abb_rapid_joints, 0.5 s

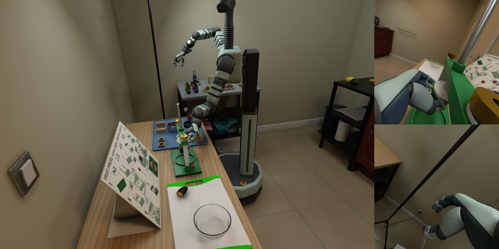R joints 158 57 41 126 52 -3 -32, 467 -234 1153, 5 10 -99, 98 16 7, 40, tips 12 13 104, 20 66 105, 6 66 105, -8 34 55. L joints 20 0 -109 106 -24 33 -131, 274 710 973, 64 67 -36, 72 -69 0, 16, tips 9 -21 103, 12 -61 105, 5 -37 54, -9 -35 48. Torso joints 795. Base. Camera 78 1620 1529, 17 -88 -45, -99 -16 -7
T_ROB_R: MoveAbsJ [158.3,57.3,40.6,126.0,52.2,-2.5,-32.2], vmax, fine, tool0;
T_ROB_R: g_MoveTo 40.1;
T_ROB_R: Set_thumb [12.4,13.1,104.2];
T_ROB_R: Set_index [19.9,65.9,105.3];
T_ROB_R: Set_middle [5.7,65.7,104.8];
T_ROB_R: Set_ring [-8.2,33.9,55.5];
T_ROB_L: MoveAbsJ [20.3,0.3,-109.2,106.0,-23.8,32.6,-131.0], vmax, fine, tool0;
T_ROB_L: g_MoveTo 15.9;
T_ROB_L: Set_thumb [8.5,-20.5,102.9];
T_ROB_L: Set_index [12.0,-61.2,104.6];
T_ROB_L: Set_middle [5.4,-36.7,54.1];
T_ROB_L: Set_ring [-8.5,-35.0,48.5];
Set_torso [795.4];
Set_base [0.0,0.0,0.0];

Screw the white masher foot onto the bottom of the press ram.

T_ROB_R: MoveAbsJ [158.4,57.6,40.5,126.2,52.2,-2.5,-32.4], vmax, fine, tool0;
T_ROB_R: g_MoveTo 39.7;
T_ROB_R: Set_thumb [12.4,13.3,104.2];
T_ROB_R: Set_index [19.7,66.4,105.3];
T_ROB_R: Set_middle [5.7,66.3,105.3];
T_ROB_R: Set_ring [-8.2,33.9,55.6];
T_ROB_L: MoveAbsJ [26.0,-1.5,-111.6,101.7,-32.9,17.4,-132.5], vmax, fine, tool0;
T_ROB_L: g_MoveTo 0.3;
T_ROB_L: Set_thumb [13.5,-37.2,99.3];
T_ROB_L: Set_index [14.5,-42.8,100.4];
T_ROB_L: Set_middle [5.4,-37.1,53.3];
T_ROB_L: Set_ring [-8.5,-36.2,46.9];
